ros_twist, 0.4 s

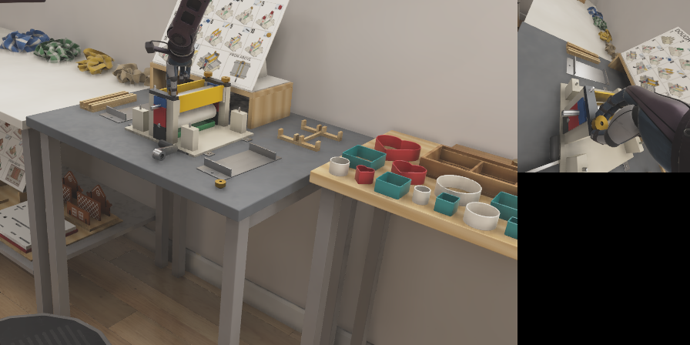R 450 4 971, -1 0 -100, 42 91 0, 20, tips 12 22 105, 20 53 106, 5 55 106, -8 34 55, -18 32 49. Base. Camera -286 -1295 1415, 57 71 -40, 80 -60 8

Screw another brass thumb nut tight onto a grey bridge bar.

twist: {linear: {x: 0.000, y: -0.001, z: 0.001}, angular: {x: -0.01, y: -0.01, z: -0.67}}
gripper: {position: 0.002}
thumb: {thumb_x: 0.009, thumb_y: 0.049, thumb_z: -0.022}
index: {index_x: -0.003, index_y: -0.026, index_z: -0.010}
middle: {middle_x: -0.002, middle_y: -0.026, middle_z: -0.012}
ring: {ring_x: 0.000, ring_y: 0.000, ring_z: -0.009}
little: {little_x: 0.001, little_y: 0.003, little_z: -0.004}
cmd_vel: {linear: {x: -0.001, y: 0.000}, angular: {z: 0.002}}
